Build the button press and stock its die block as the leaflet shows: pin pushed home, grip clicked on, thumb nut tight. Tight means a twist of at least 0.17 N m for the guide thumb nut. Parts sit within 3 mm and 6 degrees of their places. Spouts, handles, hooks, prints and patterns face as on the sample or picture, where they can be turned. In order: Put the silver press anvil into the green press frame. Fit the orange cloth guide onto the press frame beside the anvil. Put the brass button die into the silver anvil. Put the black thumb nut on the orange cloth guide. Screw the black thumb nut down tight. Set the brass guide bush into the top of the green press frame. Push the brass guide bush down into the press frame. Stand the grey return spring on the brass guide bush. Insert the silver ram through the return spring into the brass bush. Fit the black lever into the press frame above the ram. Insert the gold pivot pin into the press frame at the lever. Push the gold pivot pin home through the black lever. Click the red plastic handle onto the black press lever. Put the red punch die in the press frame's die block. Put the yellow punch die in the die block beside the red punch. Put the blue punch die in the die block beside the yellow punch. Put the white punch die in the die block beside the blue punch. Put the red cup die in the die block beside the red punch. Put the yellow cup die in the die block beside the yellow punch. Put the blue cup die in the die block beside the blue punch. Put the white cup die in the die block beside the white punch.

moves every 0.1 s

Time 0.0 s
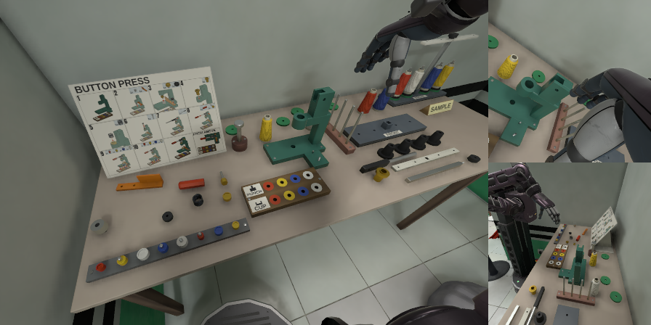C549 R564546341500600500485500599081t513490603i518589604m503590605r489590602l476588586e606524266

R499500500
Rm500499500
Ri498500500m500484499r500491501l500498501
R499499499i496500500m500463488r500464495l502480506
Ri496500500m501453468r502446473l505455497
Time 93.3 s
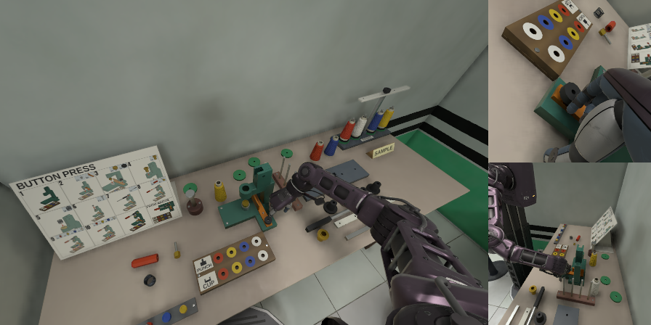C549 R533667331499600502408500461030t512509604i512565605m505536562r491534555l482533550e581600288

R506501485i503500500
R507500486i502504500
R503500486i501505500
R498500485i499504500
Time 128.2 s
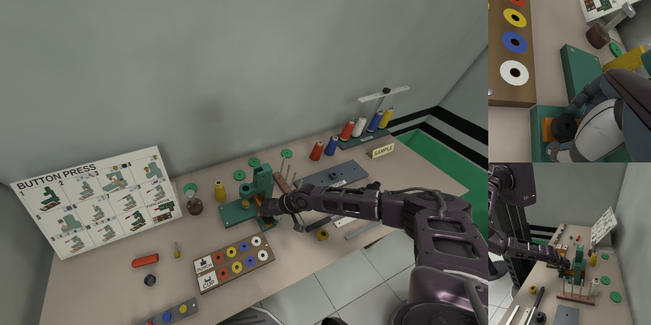C549 R523668326503600502402502517023t512515604i512564605m505537562r492534555l482532549e589588290

R498498499499459500500
R498498499499457501500
R498499499499455500500
R499499499499456499500e469502520
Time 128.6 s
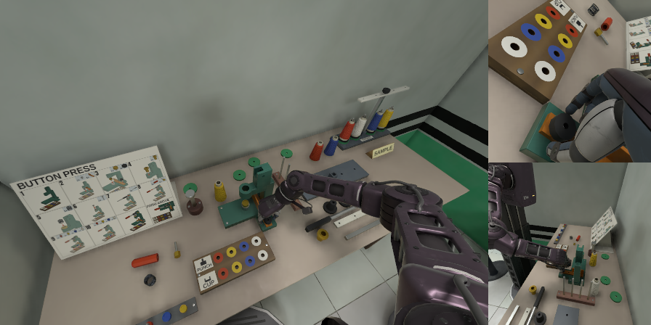C549 R522668326501600501408502460023t512515604i512564605m505537562r492534555l482533550e580591295

R499499500500467499500
R499499500500484500500
R500500499
hold
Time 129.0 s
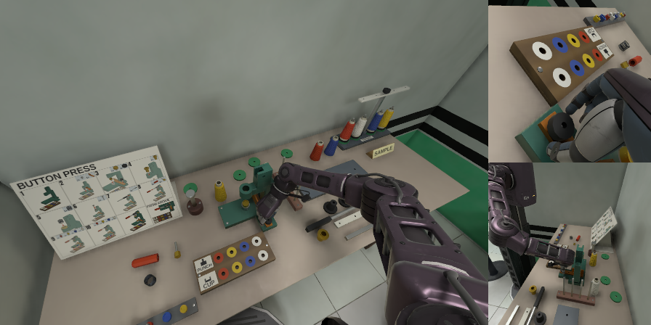C549 R523668326501600501424501435023t512515604i512564605m505537562r492534555l482533550e574591299

hold
Rt500505500i500496500
hold
Ri500496500
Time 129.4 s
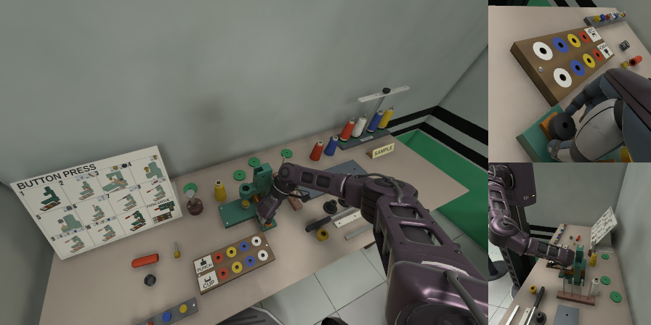C549 R523668326501600501424502435019t512518604i512561605m506537562r492534555l482533550e574591299

Rt500504500i500496500
Ri500496500
Rt500504500i500496500
Rt500499500i500496500
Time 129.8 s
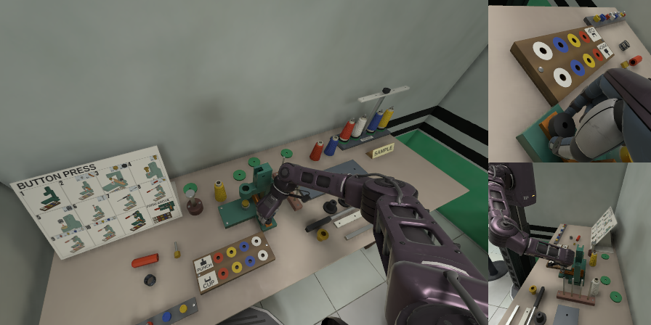C549 R523668326501600501424502435014t512520605i512557605m506537562r492534555l482533550e574591299

Rt501510498i501490498
Rt503527490i504475490m500500498r500500498l500500498
Rt505540479i507464479m500500497
R499499499500502500500t506541477i506463476r500500497l501500498
R500499497500509500500i504462476m500500497l501501498
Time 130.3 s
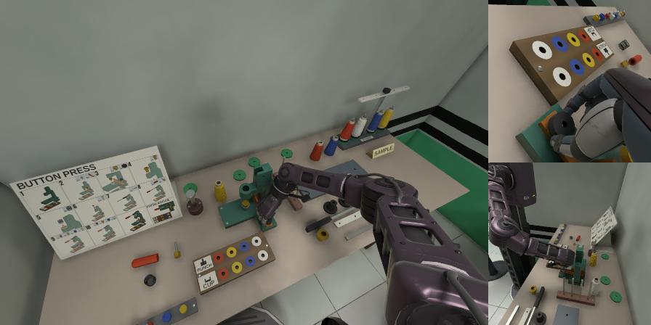C549 R523668326501600501423502436010t512523604i515555605m506537560r492534553l482533548e574591298

R499499497501515500500r500500498
R499499498500519500500t509540477m500500497r500500498l500500498
R498499499500520500500i507463477r500500498l500500498
R498499499500520500500
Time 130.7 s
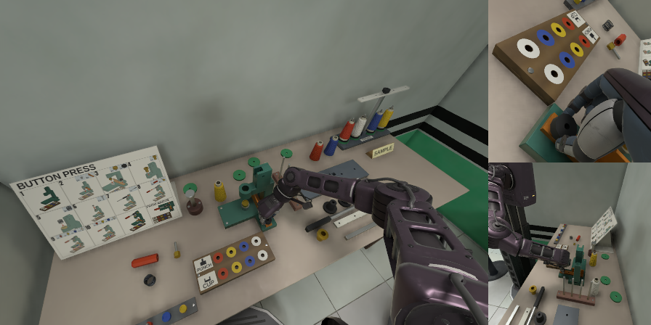C549 R523668325502600501410502456010t506524603i514554605m506537556r492534551l482533546e579591296

R498499500501519500500t515540477m500500498r500500498l500500498
R498499500501520500500
R498499501500518500500e510494495
R498499501500514500500t519540477i506464478m500500498r500501498l500501499
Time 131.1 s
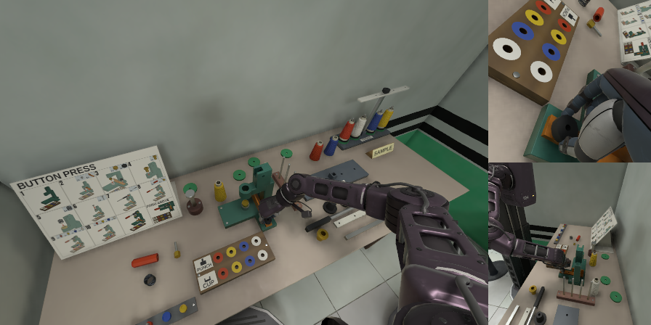C549 R522668325502600500402502480009t502524603i515553604m506537555r492534549l482533544e584590293

R498498501500510500500
R498498501501508500500t521541476m500501498
R498499501501507500500
R499500499500499500500t522541475r499501499l500501499
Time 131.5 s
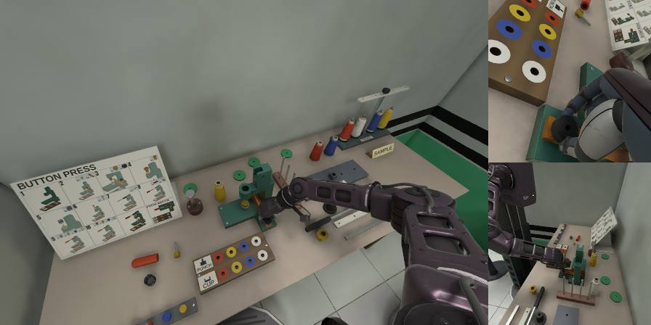C549 R522668325502600500400502492009t502524603i515553604m506538553r492535548l482534543e586589292

hold
hold
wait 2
Rt517532486i503472486
Rt506510498i500491497
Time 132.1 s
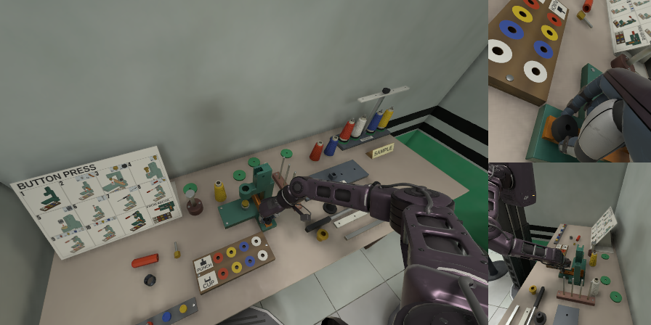C549 R522668325502600500401502488009t503524603i515553604m506538552r491536547l482535542e585590292

Rt500499500i500501500
Rt500497500i500504500
Rt502495500i500506501
Rt507482500i499520501m500499504r500498502l500499501
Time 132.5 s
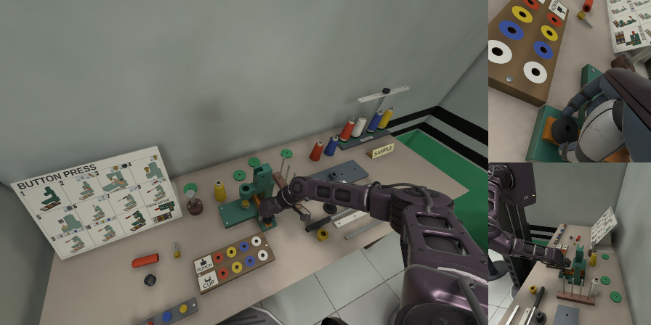C549 R522668325502600500401502489015t502520603i515557605m506538552r491536547l482535542e585590292

Rt511481501i498517501m500499505r500498505l500498504
Rt508490501i498509500m500500506r500499504l501497504
Rt505499501m500500505r500500503l501499505
Rm500500505
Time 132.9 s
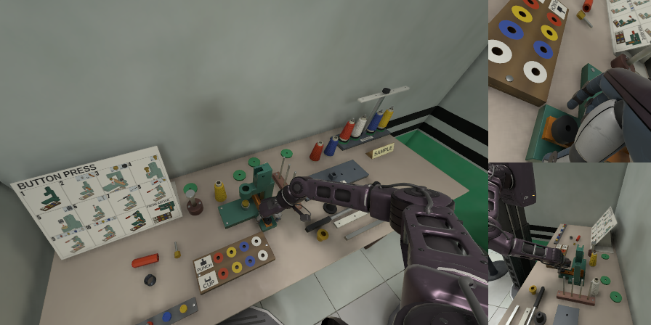C549 R522668325502600500401502489037t512505604i513571606m506537559r491534551l482533547e585590292

R499499500t501502500r500500502
Rl500500502
Rt500501500r500500502
R499496499
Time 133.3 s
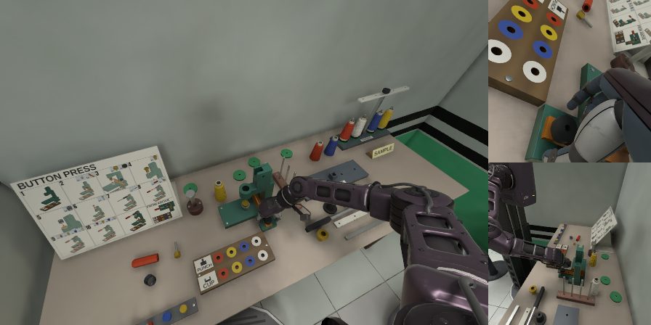C549 R522668325502600500401502489034t512507604i513571606m506537562r491534554l482533550e585589292

R500492499r500500502
R504486498
R510482497502499500500
R519480494503499501500
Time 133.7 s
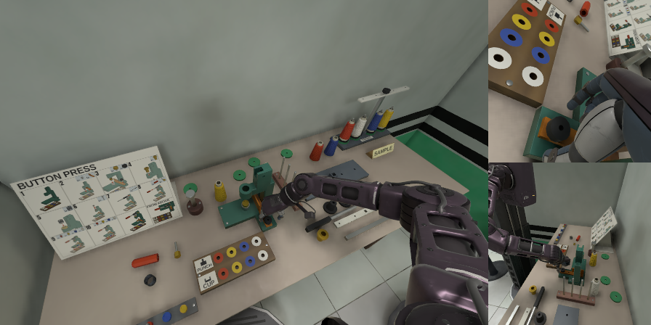C549 R525662325502600502401502488034t512508605i513571606m506537562r491534555l482533550e589587291

R529480490505499501500
R540482487506499501500
R547484485507499501500
R550486484507499501500
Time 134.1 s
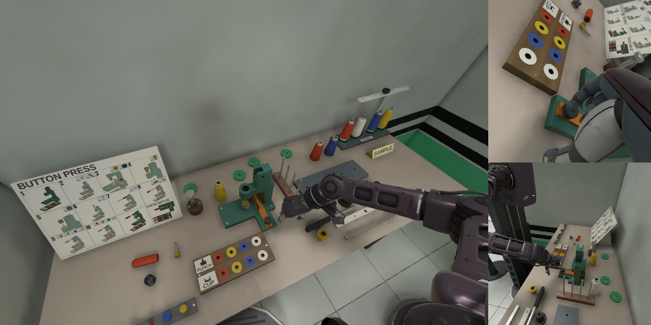C549 R542655320500599511401501487034t512508605i513571606m506537562r491534555l482533550e601579281

R551487484507499502500
R549488483506499502500
R546489482505499501500
R538496484504499500500
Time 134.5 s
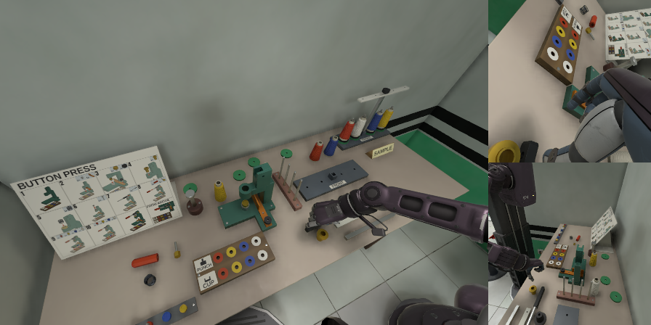C548 R562651314497598519401500486034t512508605i513571606m506537562r491534555l482533550e612571266

R529503488503500500500
R518511493
R510515497
R503515499
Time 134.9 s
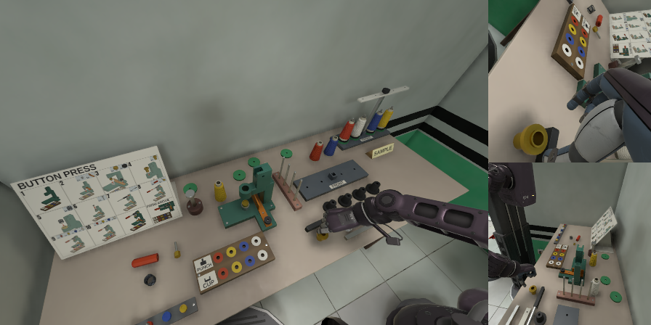C548 R569655311497598521401500486034t512508605i513571606m506537562r491534555l482533550e613569262

R500511500
R498506500
hold
R499500500
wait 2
R499501500
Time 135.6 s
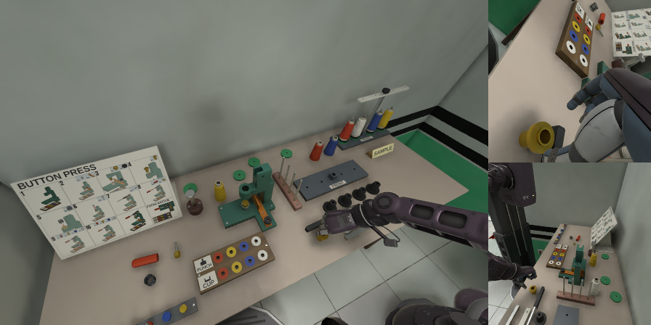C549 R569658311497598521401500486034t512508605i513571606m506537562r491534555l482533550e613571263

R499505501
R499511502e496506508
R498516503
R498517505
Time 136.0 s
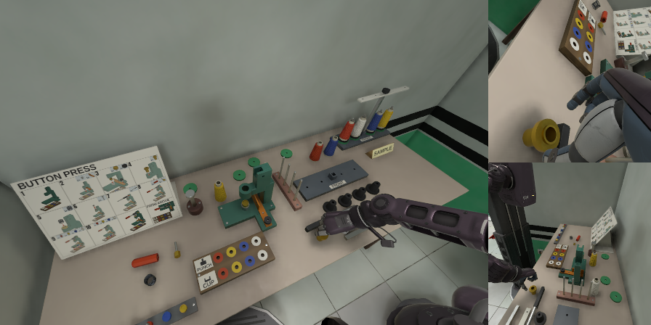C548 R569661312497598521401500486034t512508605i513571606m506537562r491534555l482533550e611573265

R498519504
R499515503
R499511501
R499506501
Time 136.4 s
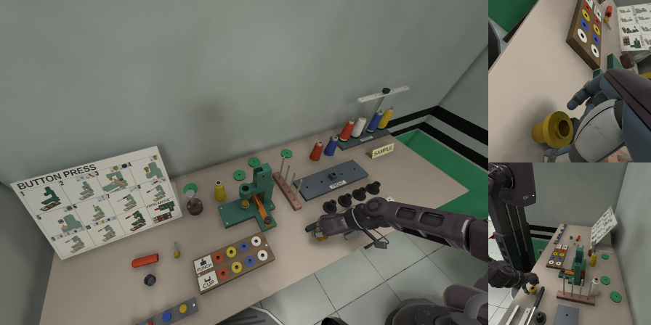C549 R569668313497598520401500486034t512508605i513571606m506537562r491534555l482533550e609577268

hold
R499500500
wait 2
Rt500505500i499496500
hold
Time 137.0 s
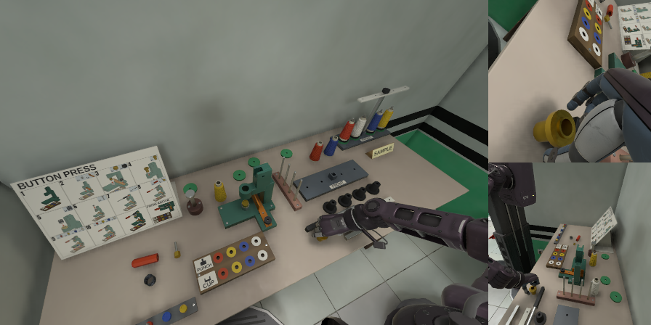C549 R569669314497598521401500486031t512510605i512569606m506537562r491534555l482533550e609578268

Ri500496500
Rt500504500i500495500
Rt500504500i500495500
Rt500504500i500494500
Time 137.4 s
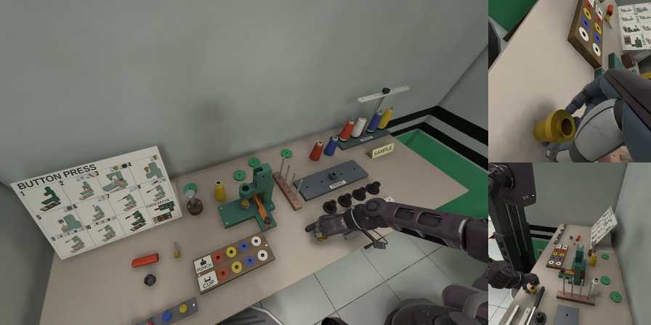C549 R569669314497598521401500486024t512514605i512563606m506537562r491534555l482533550e609578268

Rt500504500i500494500
Rt500501500i500498500
Rt501506499i501494499
Rt501511498i502489497m500500497r500500497l501500498
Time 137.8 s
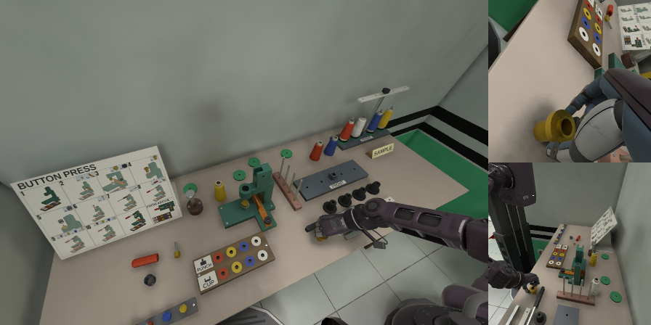C549 R569669314497598521401500486022t513515605i513561606m506537562r491534555l482533550e609578268

R499499500t501514497i502486496
R498497500
R496493500t500515497i501486497m500500497r500500498l501500498
R491487500r500500498
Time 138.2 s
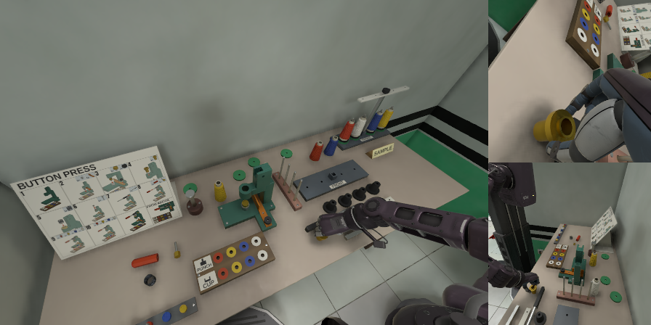C549 R568667314497598521401500486021t513516604i513560605m506537558r491534552l483533547e609577268

R483482500500501500500t501515497m500500497r500500498l500500498
R474476500500502500500
R466471502500504500500m500500498r500500498l500500498
R460469503500505500500
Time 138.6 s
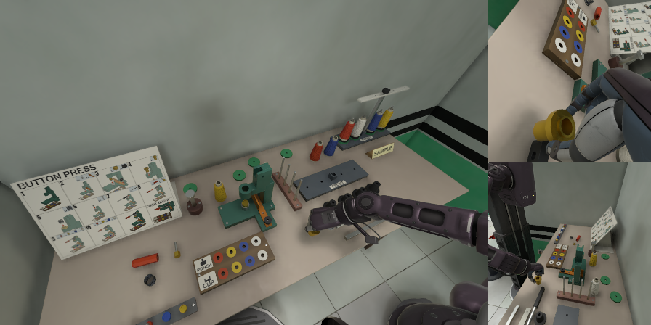C549 R557657314498598521401501490020t513516604i512561605m506537555r492534550l482533545e610573268

R457469505500506500500m500500498r500501498l500501498
R455469507500508501500
R454469508500509501500
R455469508500510500500t500514497m500501499r500501499l500501499e491498519
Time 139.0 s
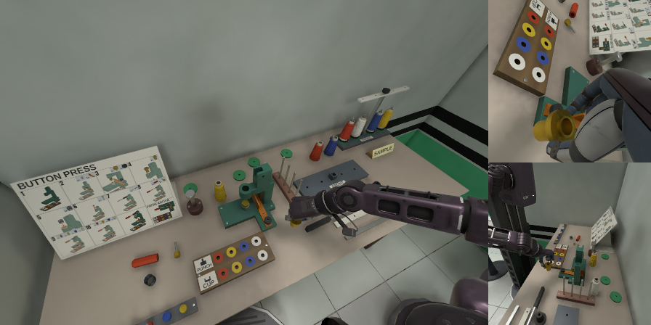C549 R540645317500598521400500500020t513516604i512561605m506537554r492535548l482534544e609572272

R455469509500510500500e488500522
R455469509500510500500e485502524
R456471510500510501500
R457473514500511501500r500501499
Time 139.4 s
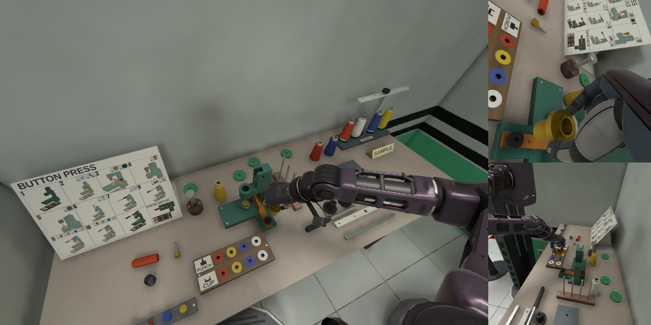C549 R522633321503598521401500514021t513516604i512561605m506538553r492535548l482535543e603573282

R459476519500511500500
R463481526500511500500
R466487532500511500500
R472494533500510501500
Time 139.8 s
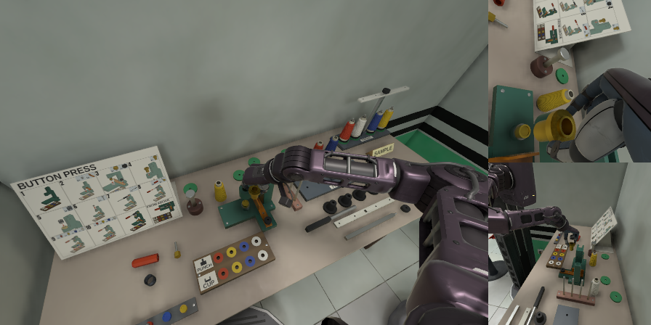C549 R508626332506598520404500529021t513516604i512561605m506538553r492536547l482535543e591575294

R478501530500509500500
R485505523500507500500
R490508515501504500500
R495508506
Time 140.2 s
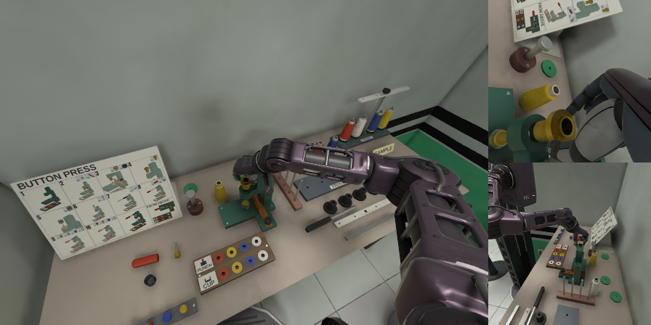C549 R502629341508598519407500537021t513516604i512561605m506538553r492536547l482535543e582578300

R498507501
R499504498500500500500
hold
hold
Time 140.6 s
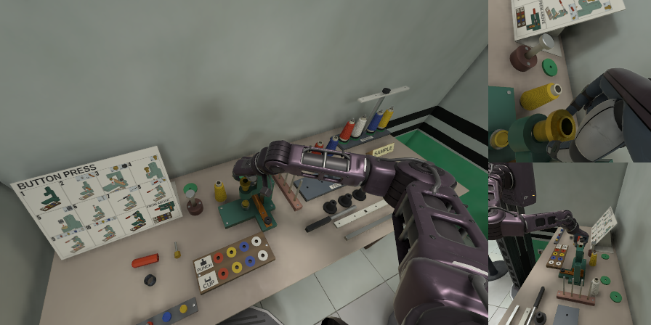C549 R502631341508598519407500537021t513516604i512561605m506538553r492536547l482535543e582579300

hold
hold
hold
hold
R500499499
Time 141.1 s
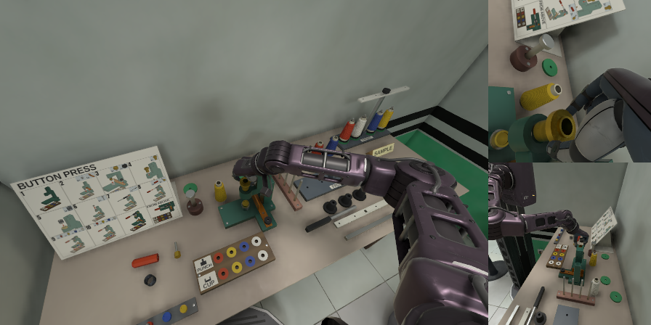C549 R502631341508598519407500537021t513516604i512561605m506538553r492536547l482535543e582579300

R500500500
hold
R499502499
R499503498
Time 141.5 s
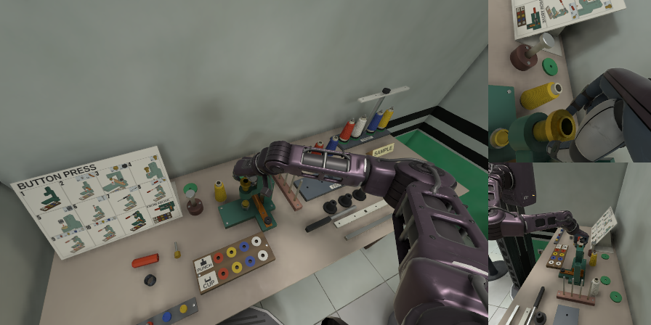C549 R502631341508598519407500537021t513516604i512561605m506538553r492536547l482535543e582580300

R499503499
R499503499
hold
hold
R499499499
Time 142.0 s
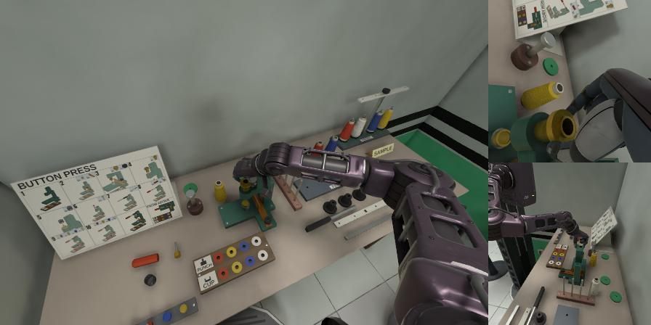C549 R502632342507598520407500537021t512516604i512561605m506538553r492536547l482535543e582580300

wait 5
Rt500507499i502493499
Rt500501500i500500501
R499500499t500498500i500502500
Rt500496500i500504500
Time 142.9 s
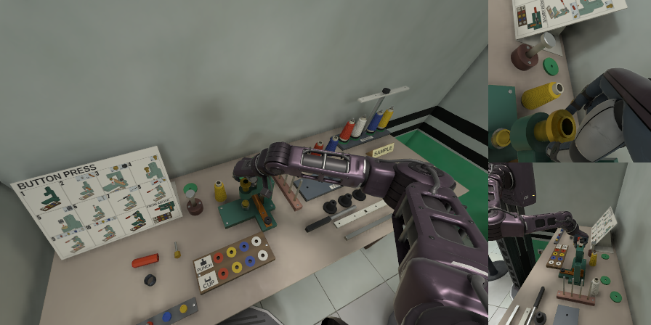C549 R502632341508598519407500537024t512514604i512563606m506538553r492536547l482535543e582580300

Rt500495500i500504499
hold
Rt500499500i500503500m500499504r500499504l500500502
Rm500500505r500499503l500499503
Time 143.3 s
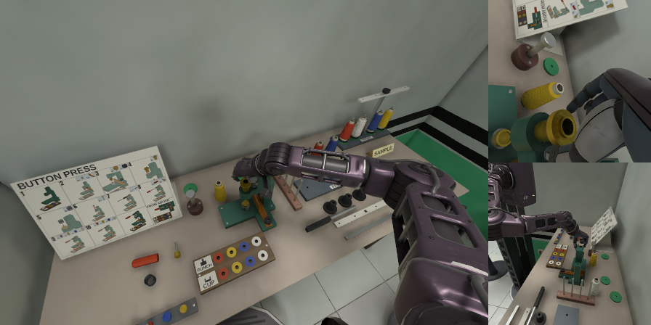C549 R502632341508598519407500537029t512511604i512567605m506537555r492535549l482535544e582580300

R500499499i500501500m500500505r500498506l501498505
R500497500m500500505r500500503l500499503
R500494500499500500500r500500503l500500503
R500492499m500499503r500500502l500500501
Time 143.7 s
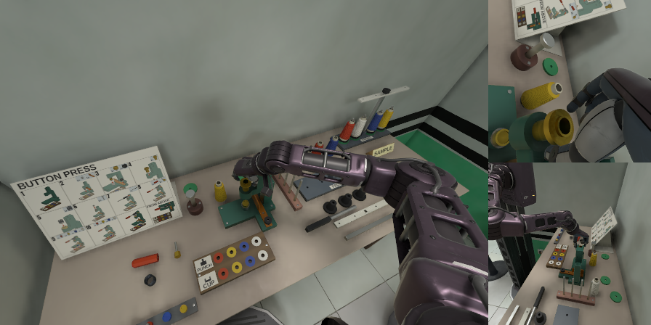C549 R503631341508598519407500537029t512511604i512567605m506537561r492535553l482533548e582580300

R500491499499500501500l501499502
R500493499499500501500l500500501
R500495499r500500501l500500501
Rl500500501
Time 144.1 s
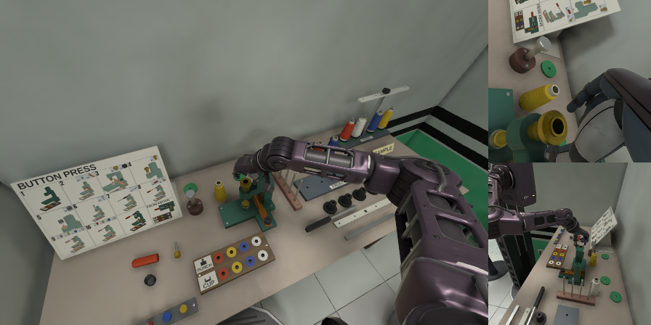C549 R503628341506598518407500537028t512511604i512567605m506537562r492534555l482533549e583578300

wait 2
Rt500505500i500495500
hold
Rt500505500i500495500
Rt500504500i500495500
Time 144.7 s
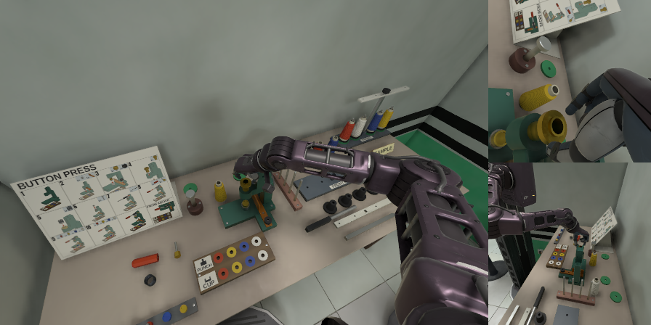C549 R503628341507598518407500537022t512516604i512563605m506537562r492534555l482533550e583578300

Rt500504500i500495500
Rt500504500i500495500
Rt500504500i500495500
Rt500504500i500495500
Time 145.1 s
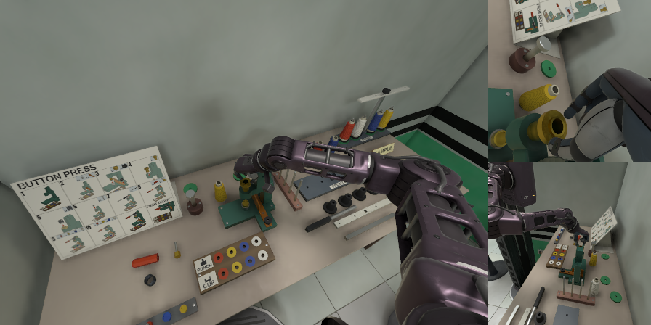C549 R503628341507598518407500537015t513520604i512557605m506537562r492534555l482533550e583578300

Rt500504500i501495500
Rt500504500i501495500
Rt500504500i501495500
Rt500504500i500495500
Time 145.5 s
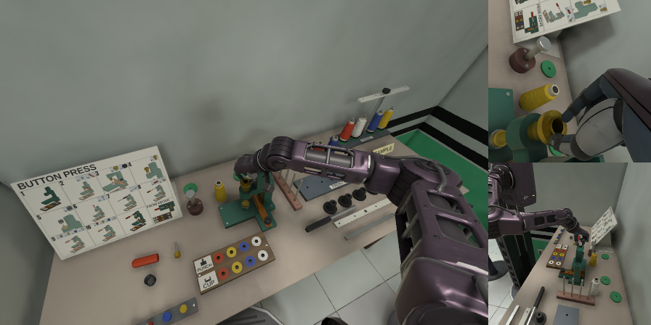C549 R503628341507598518407500537007t513524605i513551605m506537562r492534555l482533550e583578300

Rt500505500i500495500
Rt500505500i500495500
Rt500505500i500500499
Rt500505500i500500499
